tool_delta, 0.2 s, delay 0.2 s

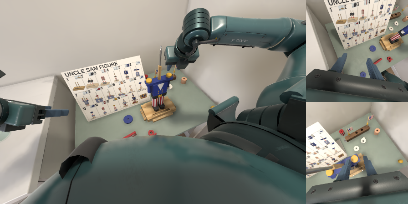R 94 264 408, -6 85 52, 99 -1 13, 38. L -333 291 192, 11 82 56, 98 1 -19, 60. Base. Head -29 52. Camera 574, 0 78 62, 100 0 0

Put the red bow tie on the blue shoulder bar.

R545571531491504513500 L513601527498500502501 B500500500
